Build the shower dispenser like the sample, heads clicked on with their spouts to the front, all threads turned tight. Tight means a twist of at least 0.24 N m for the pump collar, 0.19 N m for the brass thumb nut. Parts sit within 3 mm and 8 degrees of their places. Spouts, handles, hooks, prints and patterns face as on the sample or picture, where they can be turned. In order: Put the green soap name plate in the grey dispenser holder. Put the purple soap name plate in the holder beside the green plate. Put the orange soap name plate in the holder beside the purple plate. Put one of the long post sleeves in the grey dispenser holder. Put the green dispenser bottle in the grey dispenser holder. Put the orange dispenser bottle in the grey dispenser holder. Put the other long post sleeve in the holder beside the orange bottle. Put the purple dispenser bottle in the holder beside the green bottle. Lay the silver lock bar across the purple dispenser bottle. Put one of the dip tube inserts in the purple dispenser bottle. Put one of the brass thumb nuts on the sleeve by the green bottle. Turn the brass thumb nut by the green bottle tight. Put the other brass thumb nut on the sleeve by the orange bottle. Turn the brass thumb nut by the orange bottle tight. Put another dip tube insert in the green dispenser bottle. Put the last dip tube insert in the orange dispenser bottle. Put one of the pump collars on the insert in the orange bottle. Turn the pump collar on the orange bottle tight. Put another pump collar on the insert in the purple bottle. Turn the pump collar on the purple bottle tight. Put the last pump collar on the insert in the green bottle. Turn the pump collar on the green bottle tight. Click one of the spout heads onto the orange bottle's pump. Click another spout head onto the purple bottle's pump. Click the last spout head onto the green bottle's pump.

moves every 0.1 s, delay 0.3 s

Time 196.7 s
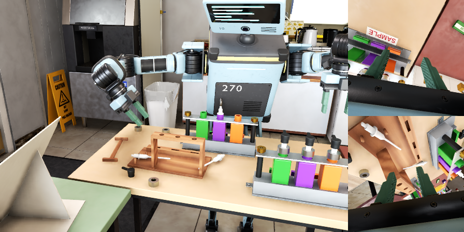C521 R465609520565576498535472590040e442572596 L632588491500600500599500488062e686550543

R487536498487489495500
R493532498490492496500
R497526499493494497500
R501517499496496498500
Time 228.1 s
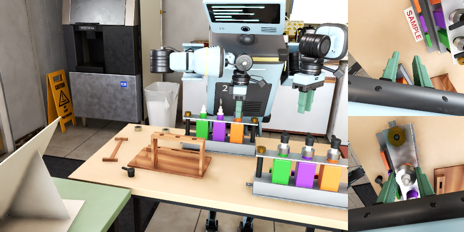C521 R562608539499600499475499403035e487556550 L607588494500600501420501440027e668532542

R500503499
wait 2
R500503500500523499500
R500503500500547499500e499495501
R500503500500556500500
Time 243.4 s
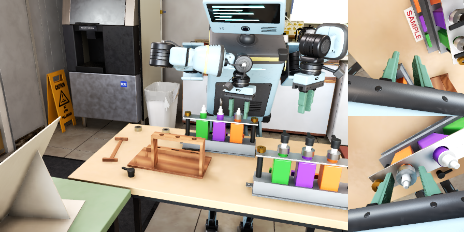C521 R562609539500600499413500550048e487550551 L607588494500600501420501440027e668532542

hold
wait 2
R500500500500521500500
R500500500500543500500e501491502
R501501500500552500500
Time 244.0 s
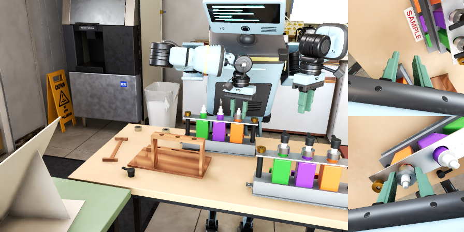C521 R562609539500600499414500551035e487550551 L607588494500600501420501440027e668532542

R501501500500552500500
R501501500500552500500e503490502
R501501500500554499500
R501501499500555499500
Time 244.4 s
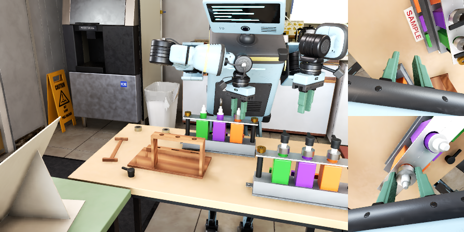C521 R562609539499600499457501590035e487547552 L607588494500600501420501440027e668532542

R499500499500555500500e501490503
R499500499500556500500
R500500499500552500500e503489503
R500500500500533500500
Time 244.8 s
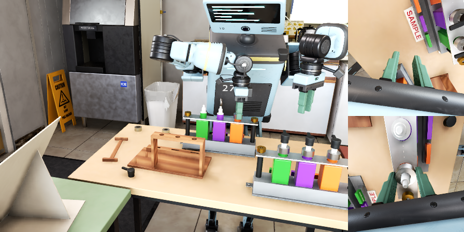C521 R563610539499600499531501595036e488543553 L607588494500600501420501440027e668532542

R500500500500515500500
hold
hold
R500500500500502500513
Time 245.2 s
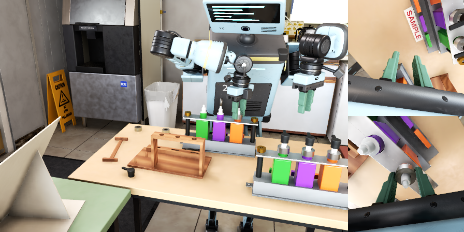C521 R563610539499600499577501564036e489540554 L607588494500600501420501440027e668532542

hold
hold
hold
hold
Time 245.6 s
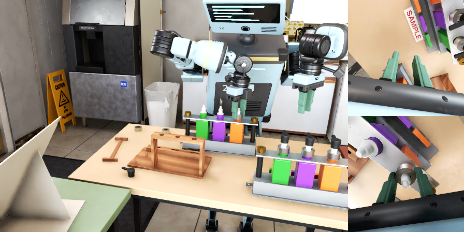C521 R563610539499600499578501562046e489540554 L607588494500600501420501440027e668532542

hold
R500496500
R500490500
R500481500
R500475500e499486507
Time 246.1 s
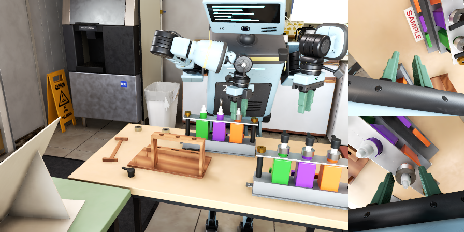C521 R562610539499600499579501561049e489539554 L607588494500600501420501440027e668532542

R500474500
R500476500
R500483500
R500490500
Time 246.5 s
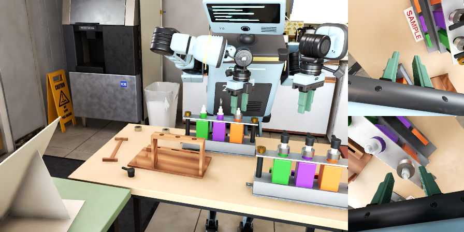C521 R562601539499600499579501562049e489535556 L607589494500600501420501440027e668532542

R500496500
hold
hold
B496500497
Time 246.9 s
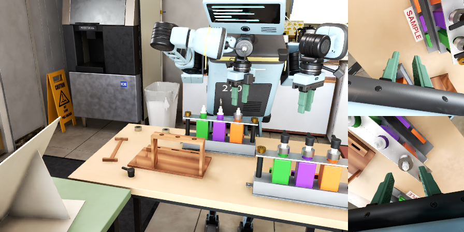C521 R563594539500600499579501561049e488533557 L607588494500600501420501440027e668532542

B484501489
B469503478
B455505469
B448506464
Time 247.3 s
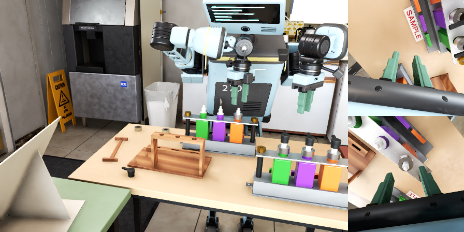C521 R562595541499600500580500560049e488533561 L606589495500600502419501441027e667532543

B446506463
B452505466
B463504473
B478502484
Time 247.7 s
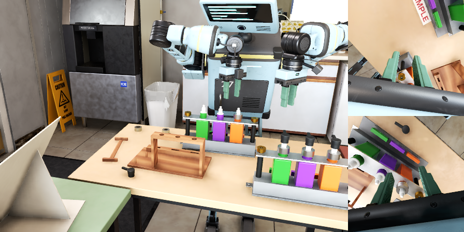C521 R557594566499600499585501552049e486533592 L596588516500600501414501450027e662532556

hold
hold
hold
hold
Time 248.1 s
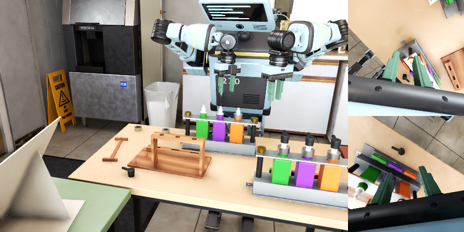C521 R556594579499600499588501547049e486533608 L592588527500600500411500455027e659532563

hold
hold
hold
hold
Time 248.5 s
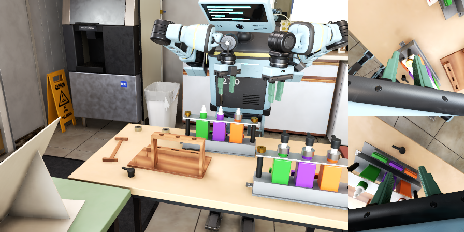C521 R555594577499600499588501547049e485533607 L592588525500600501411501454027e659532562

hold
hold
R500496500500498500512
R498493500500494500500
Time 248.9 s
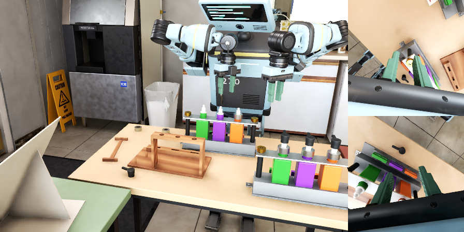C521 R555594577499600499588501547049e485533608 L592588525500600501411501454027e659532562

R494494501500487500500
R488497502500480500500
R479502503500473500500
R473507504500468500500e476514511
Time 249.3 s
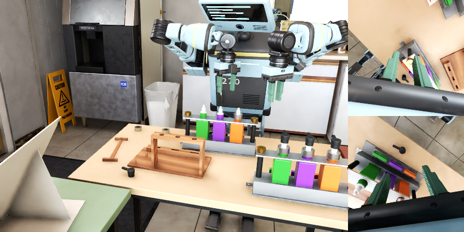C521 R554592577499600499583501556061e484533608 L592588525500600501411501454027e659532562

R469513505500466500500e474516514
R467516506500464500500e473519516
R465518506500463500500e471522519
R464518505500463500500e472522521
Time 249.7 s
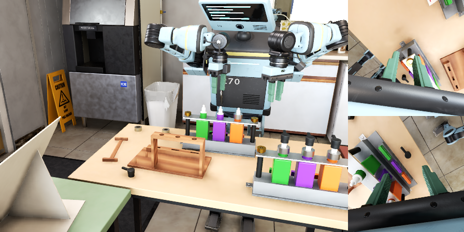C521 R544595579500600499550501587061e475539613 L592588525500600501411501454027e659532562

R464520505500463501500e475522521
R464521506500462501500e475522524
R463522506500462500500e478520526
R463522506500463500500
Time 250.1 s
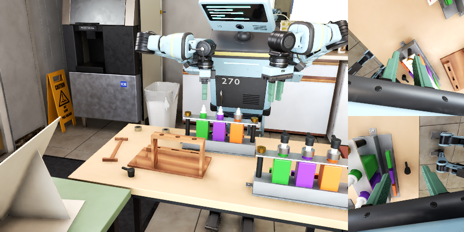C521 R528603582500600499497501600061e463549621 L592588525500600501411501454027e659532562

R464522506500463500500
R465523506500463500500
R465524505500462501500
R466524505499463501500e489512526
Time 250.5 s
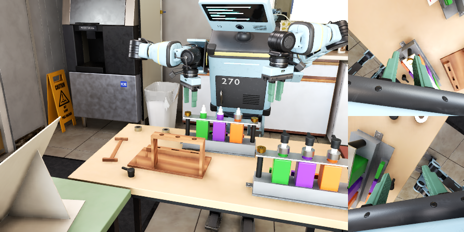C521 R512613584500600500445500583061e453558633 L592588525500600501411501454027e659532562

R468524505500465500500e490510526
R472523504500467500500e492510522
R477522504500471500500e494509518
R481519503500476500500
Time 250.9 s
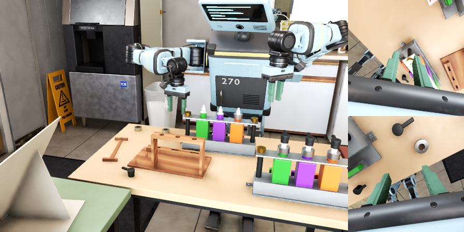C521 R498623587500600500410500543061e448564645 L592588525500600501411501454027e659532562

R487516501500481500500
R492515501500485500500
R497511501499491500500
R499507500499496501500
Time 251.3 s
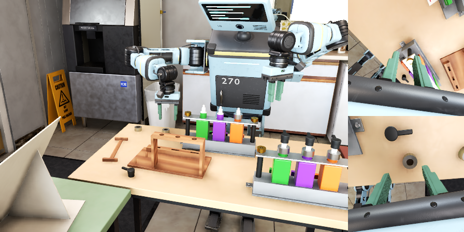C521 R490632588500600500400500507061e446567651 L592588525500600501411501454027e659532562

R500504500
R500502500
hold
hold
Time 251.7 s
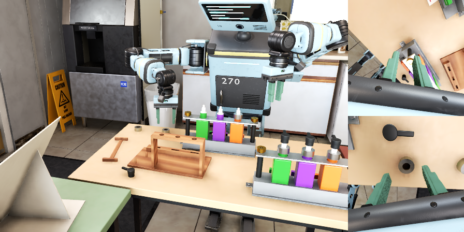C521 R489635588499600499400499498061e446569651 L592588525500600501411501454027e659532562

R500503500
R500508500
R499515499
R499519499
R500519500
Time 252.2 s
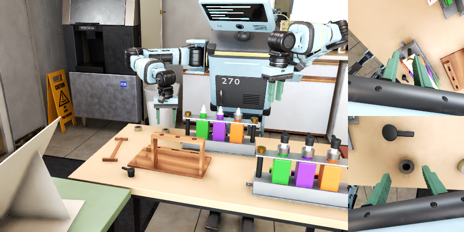C521 R489636588499600499400499498061e446569651 L592588525500600501411501454027e659532562

R500515500500499500500
R500511500
R500507500
R500504500
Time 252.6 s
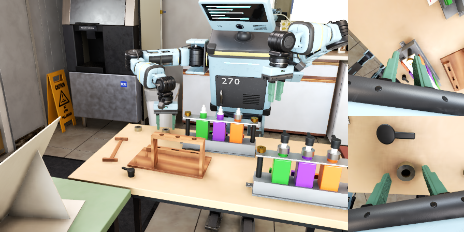C521 R488644588499600500400499498061e447572650 L592588525500600501411501454027e659532562

hold
hold
hold
R500499500500500500471
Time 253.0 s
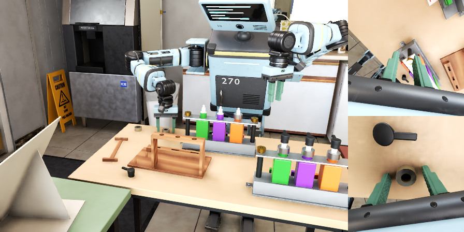C521 R488647588499600500400499498061e447573649 L592588525500600501411501454027e659532562

hold
hold
hold
hold
hold
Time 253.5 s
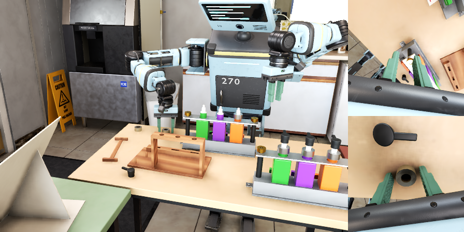C521 R488646588499600500400499497037e447573649 L592588525500600501411501454027e659532562

R500500500500500500495
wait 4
R500495500 L504500499
R500488500 L508500498
R501477500500498500500e500489501 L515500496
R502467498500496500500 L521500495
R505458496500495500500 L522499495
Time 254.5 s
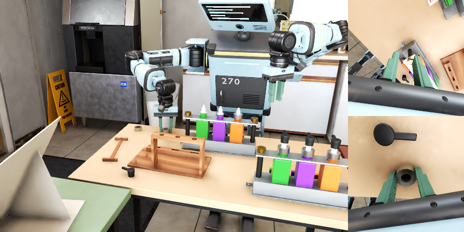C521 R488644588499600500400499498036e447572650 L594588525500600501411501454027e661532562

R508453494501493500500 L519500495
R513452490501492500500 L512500496499500500500
R518454486500492500500e507481479 L507500498
R524458482500491500500e511479474 L504500499
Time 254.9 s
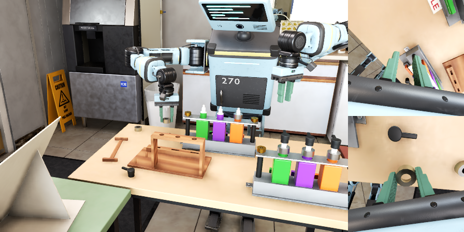C521 R490627586499600500401499490036e447566649 L602588523500600501411501454027e667533563

R528462479500491500500e515480467
R532467476500491500500e519482463 L500500500
R534472473500491500500e521483463
R537478472500491500500e525484462
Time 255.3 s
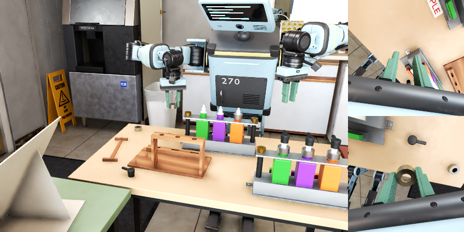C521 R500608579499600500403499477036e451558638 L604589522500600500411500454027e669533564

R539482471500492499500
R540486470500492500500
R541487469499491500500
R541490469499491500500e537490466
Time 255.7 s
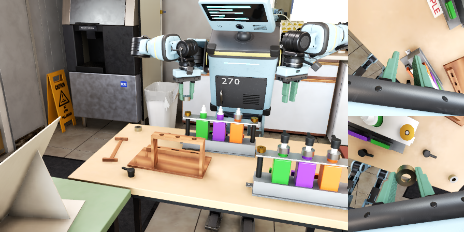C521 R516598567499600500407499464036e462551621 L604588522500600500411500454027e669533564

R540492470500492500500
R537494471500492500500
R533499475499492500500
R526505480499493499500
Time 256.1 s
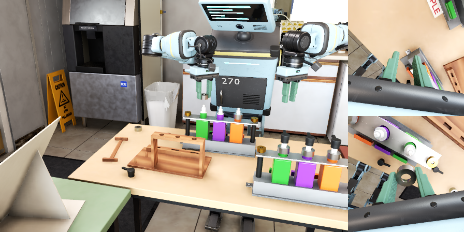C521 R533593554499600500412499453036e478547606 L604588522500600500411500454027e669533564

R518510487499495499500
R508511493500497500500
R502509498e503502498
R500505500e499500501
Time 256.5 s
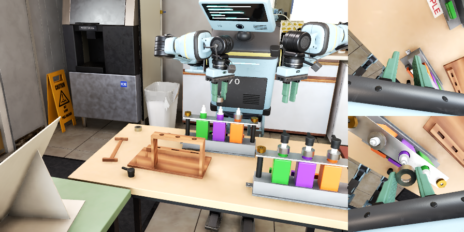C521 R545595545500600500417500444036e490549598 L604588522500600500411500454027e669533564

Re499499501
hold
hold
hold
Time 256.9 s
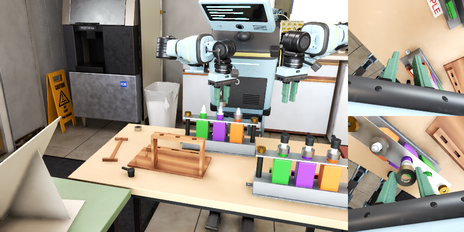C521 R545597544499600500418499443036e491550597 L604588522500600500411500454027e669533564

hold
R499505500500498500500
R499510500500495500500
R499515499500494500500
R499516499500493500500
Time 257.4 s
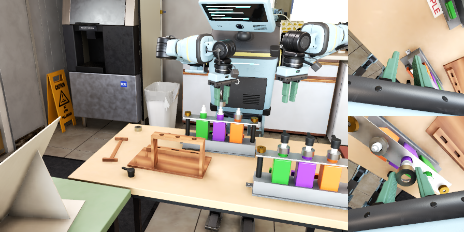C521 R545597544499600500418499443036e490550597 L604588522500600500411500454027e669533564

R500514500500495500500
R500510500
R500509500
R500508500
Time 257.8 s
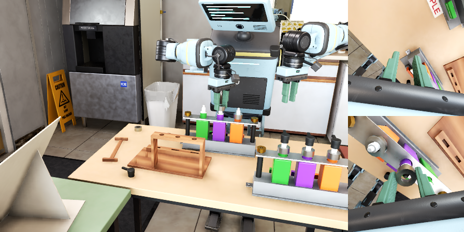C521 R545603544499600500424499435036e490554597 L604588522500600500411500454027e669533564

R500507500
R500508500
hold
hold
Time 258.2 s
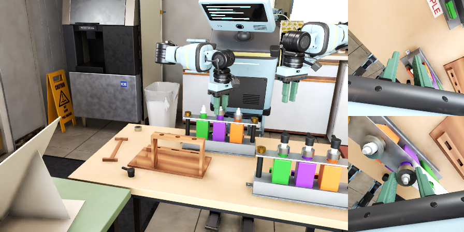C521 R545606544500600500424499435036e489555597 L604588522500600500411500454027e669533564

R499502500
R499498500e500495500
R500497500e501495501
R502497500e502496500
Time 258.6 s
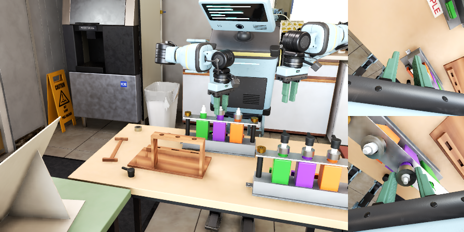C521 R545606544500600500424500435036e489555597 L604588522500600500411500454027e669533564

R501500500
R500501499
R500504500
R500506500
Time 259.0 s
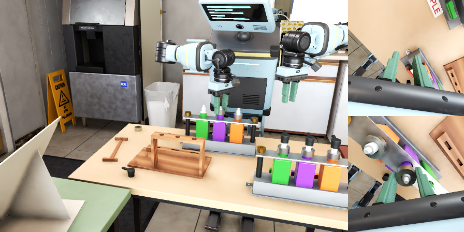C521 R545606544499600500424499435036e490554597 L604588522500600500411500454027e669533564

R500505500
hold
hold
R500501500
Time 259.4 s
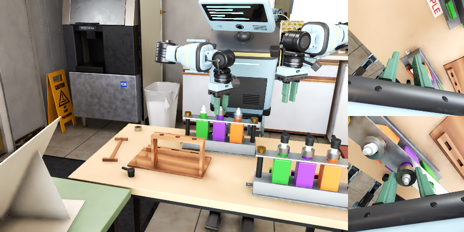C521 R545606544499600500424499435036e490554597 L604588522500600500411500454027e669533564

R500497500
hold
R500498501
R500500501
R500501501
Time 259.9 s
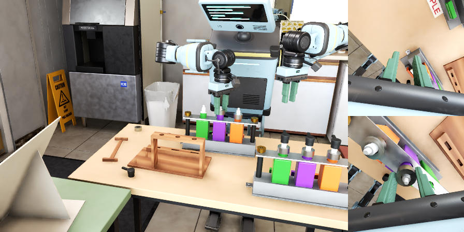C521 R545606544499600500424499435036e490554597 L604588522500600500411500454027e669533564

R500504500
R500506500
R500505500
hold
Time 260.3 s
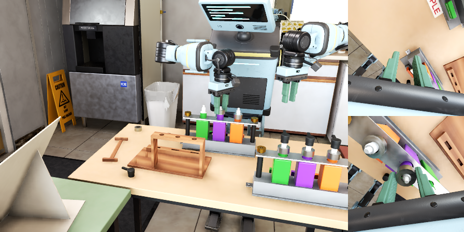C521 R545606544499600500424499435036e490555597 L604588522500600500411500454027e669533564

hold
R500501500
R500503500
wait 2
R500503500500523500500
R500503500500547500500e500497500
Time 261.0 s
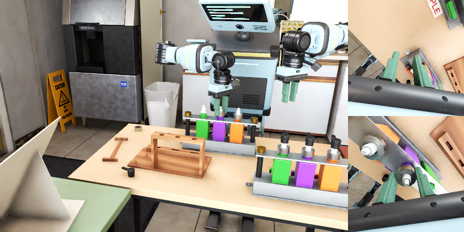C521 R545608544499600499424499435036e489555597 L604588522500600500411500454027e669533564

R500503500500556500500
R500503500500557500500e500494501 Le500500500
R500503500500557500500
R500503500500557500500e501494501
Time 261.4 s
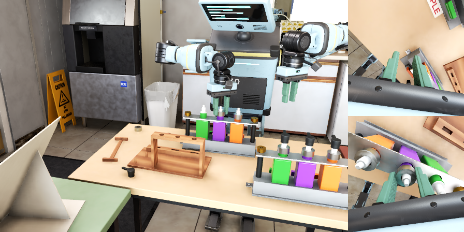C521 R545608544499600500401499483036e490554597 L604588522500600500411500454027e669533564

R500503500500557500500
R500503500500557500500e502492501
R500503500500557500500
R500502500500558500500
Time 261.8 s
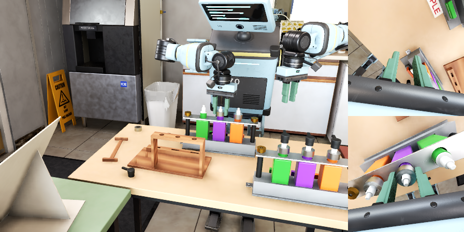C521 R545608544499600500422500562036e490552597 L604588522500600500411500454027e669533564

R500502500500558500500e500494502
R500502500500557500500
R500502500500557500500e503491501
R500502500500556500500
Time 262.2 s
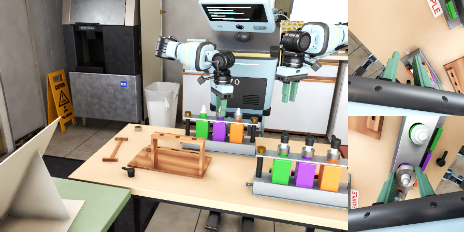C521 R545608544499600500495500600036e490549598 L604588522500600500411500454027e669533564

R500502500500556500500
R500502500500557500500e504491501
R500502500500557500500
R500502500500556500500e505490501
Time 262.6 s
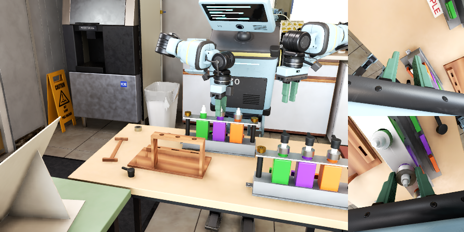C521 R545608544500600500571501571036e491546598 L604588522500600500411500454027e669533564

R500502500500557500500
R500502500500557500500e505489502
R500501500500557500500
R500501500500556500500
